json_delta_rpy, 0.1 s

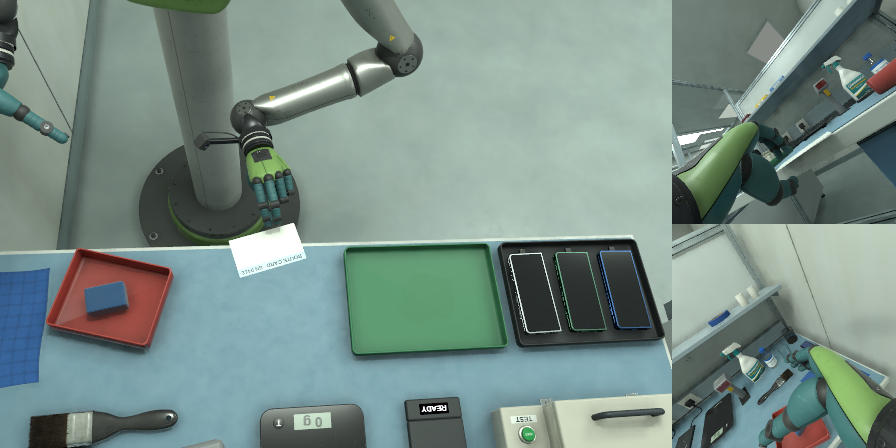R 532 -89 1163, 54 71 -45, 77 -63 -7, 96, tips 15 -12 123, 21 106 124, 4 106 125, -13 107 122, -28 104 102. L 419 226 853, 77 35 -54, -50 -20 -84, 33, tips 15 -23 124, 24 -71 125, 6 -71 125, -10 -40 65, -21 -40 59. Camera 908 292 1878, -44 5 -90, -10 99 10

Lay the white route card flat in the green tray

{"left": {"position": {"x": 4.8, "y": 1.8, "z": -2.0}, "rotation": {"roll": 1.4, "pitch": -3.8, "yaw": 0.6}, "grip": 0.37, "thumb": {"thumb_x": 0.1, "thumb_y": 1.7, "thumb_z": 1.1}, "index": {"index_x": 0.0, "index_y": -1.8, "index_z": 1.0}, "middle": {"middle_x": 0.0, "middle_y": -1.9, "middle_z": 1.0}}}
